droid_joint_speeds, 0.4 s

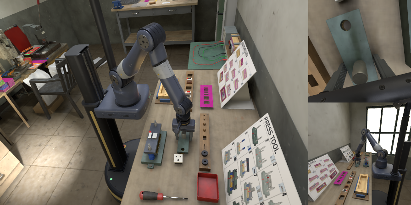R joints 29 50 99 0 30 -118, 415 -195 859, 0 0 -100, -100 1 0, 61. Torso joints 576. Base. Camera 481 -894 1680, -22 75 -62, 98 18 -12

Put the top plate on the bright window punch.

[0.00, 0.00, 0.00, 0.00, 0.00, 0.00, 0.81, 0.000, 0.000, 0.000, 0.000]
